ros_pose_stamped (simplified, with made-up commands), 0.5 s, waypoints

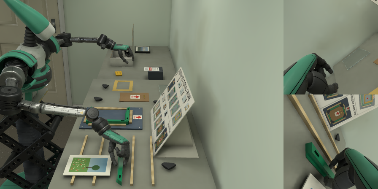R 568 -582 22, 5 -50 -87, 100 1 6, 10, tips 15 28 124, 16 65 126, 6 43 74, -10 41 65, -21 39 60. L 571 314 162, 47 -4 -88, -88 8 -47, 15, tips 15 -26 124, 15 -69 126, 6 -43 74, -10 -40 66, -21 -39 59. Base. Camera 647 -1552 760, 0 91 -41, 100 0 2
right_pose: {position: {x: 0.5683, y: -0.5819, z: 0.0218}, orientation: {x: 0.684, y: 0.681, z: -0.163, w: 0.203}}
right_gripper: {position: 0.0105}
right_thumb: {thumb_x: 0.0151, thumb_y: 0.0284, thumb_z: 0.1242}
right_index: {index_x: 0.0156, index_y: 0.0646, index_z: 0.1256}
right_middle: {middle_x: 0.0063, middle_y: 0.0432, middle_z: 0.0744}
right_ring: {ring_x: -0.0100, ring_y: 0.0406, ring_z: 0.0654}
right_little: {little_x: -0.0215, little_y: 0.0386, little_z: 0.0597}
left_pose: {position: {x: 0.5707, y: 0.3143, z: 0.1624}, orientation: {x: -0.654, y: 0.717, z: -0.178, w: 0.163}}
left_gripper: {position: 0.0153}
left_thumb: {thumb_x: 0.0151, thumb_y: -0.0256, thumb_z: 0.1242}
left_index: {index_x: 0.0151, index_y: -0.0686, index_z: 0.1256}
left_middle: {middle_x: 0.0064, middle_y: -0.0433, middle_z: 0.0741}
left_ring: {ring_x: -0.0102, ring_y: -0.0401, ring_z: 0.0661}
left_little: {little_x: -0.0213, little_y: -0.0390, little_z: 0.0593}
base: {forward: 0.0000, left: 0.0000, turn_left: 0.000}

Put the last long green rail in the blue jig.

right_pose: {position: {x: 0.5682, y: -0.5820, z: 0.0219}, orientation: {x: 0.684, y: 0.681, z: -0.163, w: 0.202}}
right_gripper: {position: 0.0000}
right_thumb: {thumb_x: 0.0151, thumb_y: 0.0335, thumb_z: 0.1242}
right_index: {index_x: 0.0166, index_y: 0.0556, index_z: 0.1258}
right_middle: {middle_x: 0.0062, middle_y: 0.0434, middle_z: 0.0738}
right_ring: {ring_x: -0.0100, ring_y: 0.0406, ring_z: 0.0656}
right_little: {little_x: -0.0212, little_y: 0.0387, little_z: 0.0597}
left_gripper: {position: 0.0156}
left_thumb: {thumb_x: 0.0150, thumb_y: -0.0257, thumb_z: 0.1242}
left_index: {index_x: 0.0149, index_y: -0.0688, index_z: 0.1248}
left_middle: {middle_x: 0.0063, middle_y: -0.0434, middle_z: 0.0743}
left_ring: {ring_x: -0.0103, ring_y: -0.0402, ring_z: 0.0663}
left_little: {little_x: -0.0212, little_y: -0.0388, little_z: 0.0588}
base: {forward: 0.0000, left: -0.0001, turn_left: 0.000}
